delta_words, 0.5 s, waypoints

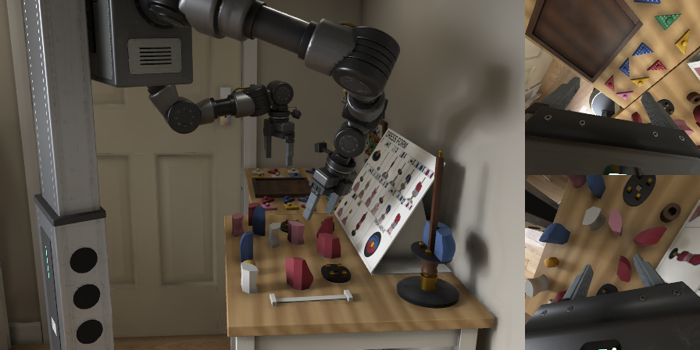R 143 442 1285, -30 92 24, 72 5 69, 73. L 54 414 1724, 0 100 0, 53 0 -85, 110. Base. Camera 556, 0 26 96, 100 -1 0

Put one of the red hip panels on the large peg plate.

R left 82 down 23 away 154 tipaway 4 ccw 32 tipleft 8 L right 0 B500500500
